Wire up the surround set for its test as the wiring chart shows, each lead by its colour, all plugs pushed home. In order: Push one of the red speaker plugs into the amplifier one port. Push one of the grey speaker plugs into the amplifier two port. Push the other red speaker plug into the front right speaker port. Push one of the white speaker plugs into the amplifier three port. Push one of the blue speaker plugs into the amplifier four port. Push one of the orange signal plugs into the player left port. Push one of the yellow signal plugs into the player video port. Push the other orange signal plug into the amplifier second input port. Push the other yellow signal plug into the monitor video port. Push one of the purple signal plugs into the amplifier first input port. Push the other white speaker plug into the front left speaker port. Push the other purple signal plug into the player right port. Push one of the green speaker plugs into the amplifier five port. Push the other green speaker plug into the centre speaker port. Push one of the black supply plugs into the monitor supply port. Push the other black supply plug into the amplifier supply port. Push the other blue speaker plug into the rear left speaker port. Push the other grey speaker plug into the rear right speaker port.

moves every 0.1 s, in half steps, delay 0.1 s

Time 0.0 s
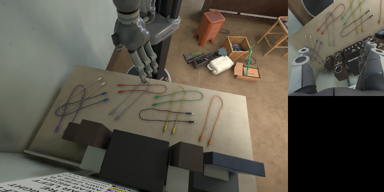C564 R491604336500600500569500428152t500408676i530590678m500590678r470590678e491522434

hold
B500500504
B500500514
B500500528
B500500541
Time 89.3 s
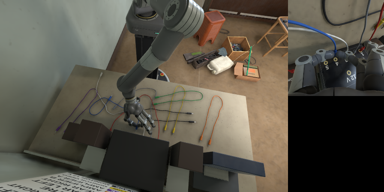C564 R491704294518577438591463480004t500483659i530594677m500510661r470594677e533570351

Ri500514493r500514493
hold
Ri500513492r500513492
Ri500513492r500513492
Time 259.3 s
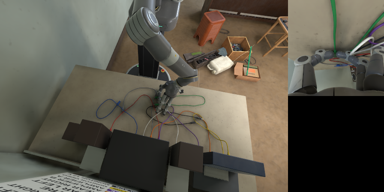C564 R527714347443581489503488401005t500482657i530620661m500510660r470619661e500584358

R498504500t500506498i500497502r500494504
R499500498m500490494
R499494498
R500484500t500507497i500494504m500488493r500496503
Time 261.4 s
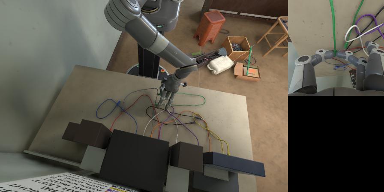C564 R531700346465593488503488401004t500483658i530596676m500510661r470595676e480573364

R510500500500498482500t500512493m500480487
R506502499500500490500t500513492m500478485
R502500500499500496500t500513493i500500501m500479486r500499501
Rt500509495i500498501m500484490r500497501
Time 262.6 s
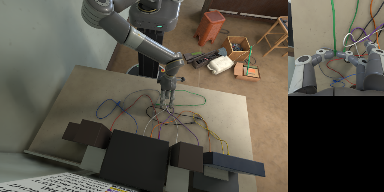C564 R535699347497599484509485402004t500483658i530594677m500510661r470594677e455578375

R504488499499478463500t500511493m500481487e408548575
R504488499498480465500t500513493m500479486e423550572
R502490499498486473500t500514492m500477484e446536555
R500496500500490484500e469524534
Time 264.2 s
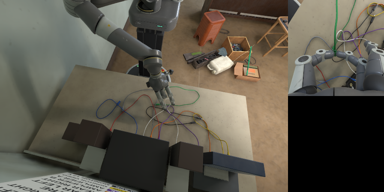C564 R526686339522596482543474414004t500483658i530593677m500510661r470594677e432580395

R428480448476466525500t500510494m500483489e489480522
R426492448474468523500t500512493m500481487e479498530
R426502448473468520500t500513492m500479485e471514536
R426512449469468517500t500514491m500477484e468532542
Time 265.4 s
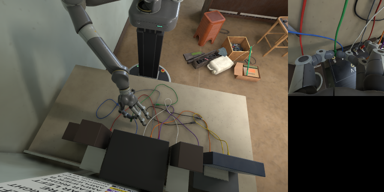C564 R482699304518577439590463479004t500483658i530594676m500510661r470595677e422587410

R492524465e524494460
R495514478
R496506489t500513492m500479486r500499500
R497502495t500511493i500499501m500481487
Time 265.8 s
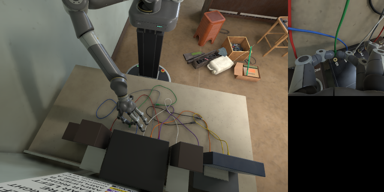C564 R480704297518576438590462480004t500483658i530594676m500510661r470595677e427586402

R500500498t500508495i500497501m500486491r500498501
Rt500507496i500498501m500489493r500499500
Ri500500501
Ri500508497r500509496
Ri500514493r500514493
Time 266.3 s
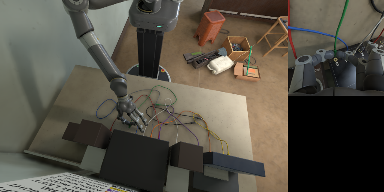C564 R480704297518576438590462480004t500483658i530593677m500510661r470592677e427587402

Ri500513493r500513493
Ri500513492r500513492
Ri500513492r500513492
Ri500513491r500513491
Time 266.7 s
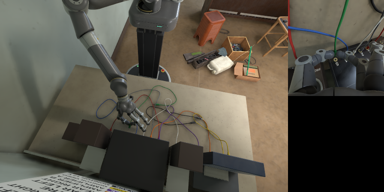C564 R480704297518576438590462480004t500483658i530605671m500510661r470605671e427587402

Ri500512491r500512491
Ri500508493r500510492
hold
hold
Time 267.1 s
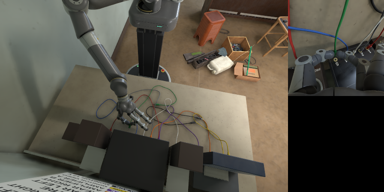C564 R480704297518576438590462480004t500483658i530622660m500510661r470623659e427587402

R499498494e512488484
R497498485502500500500
R496498472
R494500464504500499500e542466452
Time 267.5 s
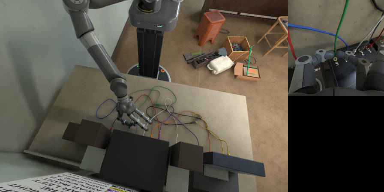C564 R480704295518577438590463480004t500483658i530624658m500510661r470624657e429584399

R492498463e544464453
R495496470e532476469
R498498483
R498498491
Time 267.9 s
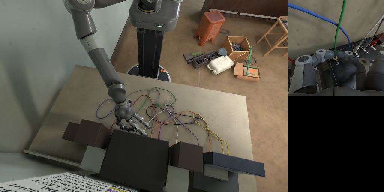C564 R479704288518578440590462479004t500483658i530624658m500510661r470624657e437578391

hold
hold
hold
R499500498
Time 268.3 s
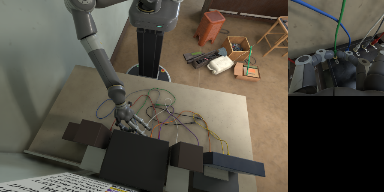C564 R478704287518578440590463479004t500483658i530624658m500510661r470624657e438578390

R497500495
R498500491
R498500489500498500500
R498500489500496500500
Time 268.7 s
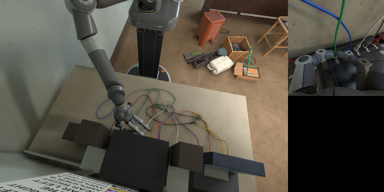C564 R478704285518578440590462479004t500483658i530624658m500510661r470624657e439578389

R496498489498496500500
R496498489
R496498489498498501500
R498500491
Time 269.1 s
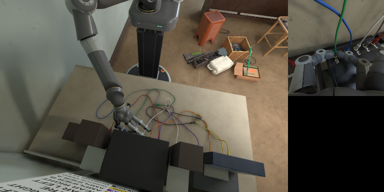C564 R478704284520577440591462482004t500483658i530624658m500510661r470624657e439578388

hold
R499498496500500500500
hold
hold
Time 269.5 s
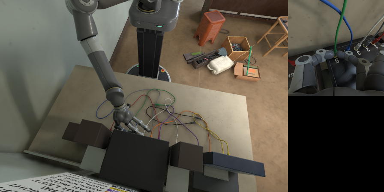C564 R478704283520577440591462482004t500483658i530624658m500510661r470624657e440578388

hold
R498500500t500505497i500502498m500492495r500503497
Rt500502499i500501499m500497498r500501499
R500502502t500499500i500499500m500501500r500500501
Rt500497500i500499501m500502500
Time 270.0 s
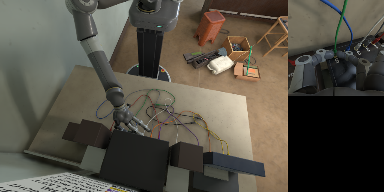C564 R478704283520577440591462482004t500483658i530625656m500510661r470624657e440578388

R501504504494498501500t500496500m500504500
R503506505489496502500t500495500m500505500
R503508507487494501500t500499500m500506500r500501499e463546534
R503506503485494503500e465552535
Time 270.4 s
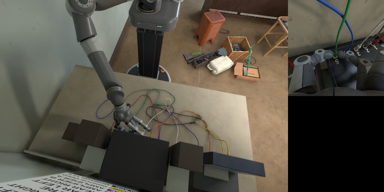C564 R478705284520575437592463485011t500480658i530624657m500514661r470624658e435583391

R503506503483494502500
R501504504485496501500i500501500
R501502504487496501500
R501502502489496502500m500499500r500502498e484534525
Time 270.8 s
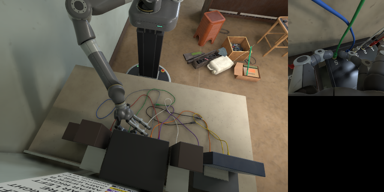C564 R478706285522568430593463493015t500480658i530625657m500518661r470623659e428594399

Rm500499499
Ri500501499
R502500500499500498500r500503497
hold
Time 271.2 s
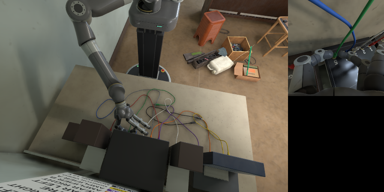C564 R478706285523565428593464496014t500480658i530623658m500517660r470622659e426598402

hold
Rt500504500m500496500r500502498
Rt500505500m500495500
Rt500505500
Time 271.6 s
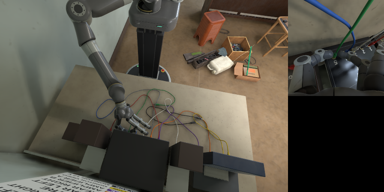C564 R479706285523564427593463497013t500480658i530623658m500517660r470622659e426599403

Rt500504500m500495500r500503497
Rt500501499i500501499m500497499
Rt500506496i500498502m500489494r500500499
Rt500511493i500494505m500482489r500496503
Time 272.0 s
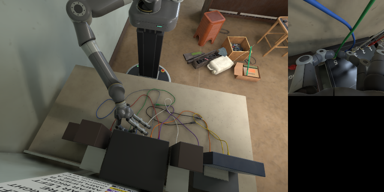C564 R479706285523564427593463497006t500484659i530623658m500513661r470621660e426599403

Rt500513492i500491507m500480487r500494505
Rt500514491i500491507m500479487r500494504
Ri500494505r500496503
Rt500515491i500497502r500496503
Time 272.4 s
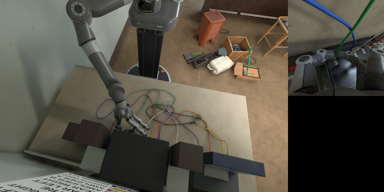C564 R478706285523565427593463496003t500484658i530612668m500511659r470613667e426599403

Rr500494504
Ri500499501m500479486r500497502
Ri500497502
Ri500498501r500499500
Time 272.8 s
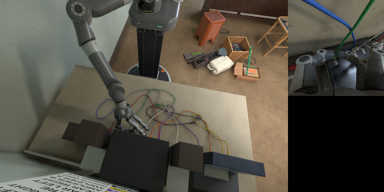C564 R479706285523565427593463496003t500484658i530609670m500510660r470607671e426599403

hold
R500498498i500502498r500498501
R501498494r500495503
R500496490
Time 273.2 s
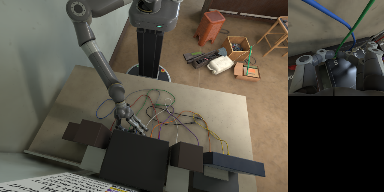C564 R479706285523565427593462496003t500484658i530602674m500510659r470606671e426599403

R499496485
R496494481
R495494478
R495494476
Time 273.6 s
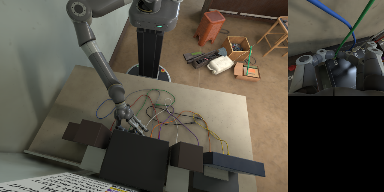C564 R479706284524565428592462496003t500484658i530601674m500510659r470601674e427599402

R496494481
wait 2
R496494483t500513493i500503498m500481489r500502499
R497496485t500507496i500513491m500491495r500511493
R496498489t500499499i500521485m500502500r500514491
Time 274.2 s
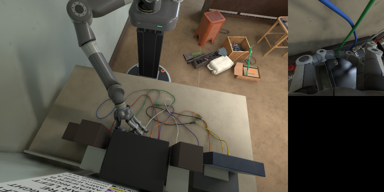C564 R478706283523565428592462496003t500484658i530601674m500511659r470602674e427599401

R497498495t500496500i500519486m500507501r500519486
R498500500500500500500t500496500m500508501r500515488
R501500506t500496501i500506495m500507502r500509492
R504492511i500506495m500503501r500505496
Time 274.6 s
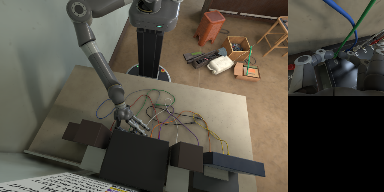C564 R478706283523565427592462496011t500482658i530619662m500516660r470620661e427599401

R502482517t500499500m500500501
R504472526m500499500
R507468539t500501500
R504466552501500502500
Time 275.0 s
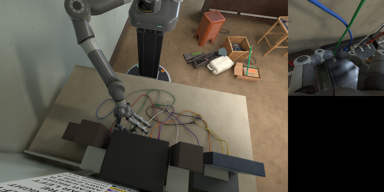C564 R479702287523565427593462496016t500480658i530624657m500518661r470625657e425595404

R498468561501500504500
R480474565500500508500e479464546
R464482563501500513500e480464549
R458490554501500515500
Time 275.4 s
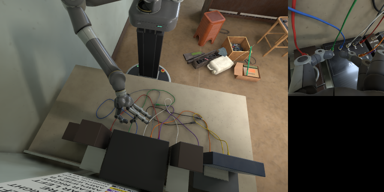C564 R478695300521566427594466496015t500480658i530624657m500518661r470625657e421586412

R461496542501500515500
R473498527502500511500
R487498513
R493498504501500502500
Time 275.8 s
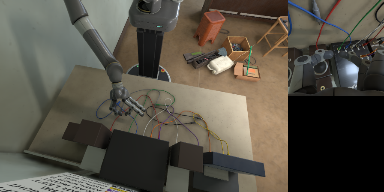C564 R470694309514568428597475496014t500480658i530624657m500518661r470625657e419580419

R498500501
hold
hold
R505494505500504500500t500496500m500503500
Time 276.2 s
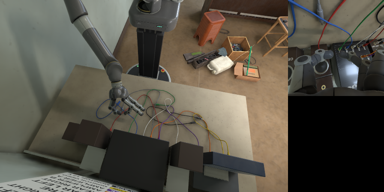C564 R469694310513568428597476496014t500480658i530624657m500518661r470625657e419579419

R514488511500508500500
R529476523502520500500e506484491
R546464533504532501500
R558464542505542503500e534460442
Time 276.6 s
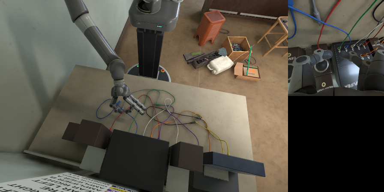C564 R472691313508569428596476488020t500477658i530624657m500521661r470625657e420577419

R564468544505546503500e563448408
R566474540505550503500e572462394
R565480538508552502500e574492396
R567486539508554502500e583508394
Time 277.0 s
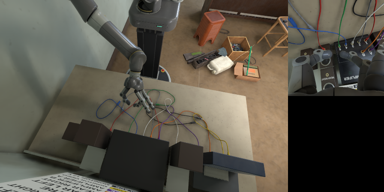C564 R485684322484571432587478456021t500477658i530625657m500521661r470625657e430569403

R570492535508556502500e602508389
R571498529508558502500e618502392
R571504523508558500500e625498404
R570508519508558500500e626498419
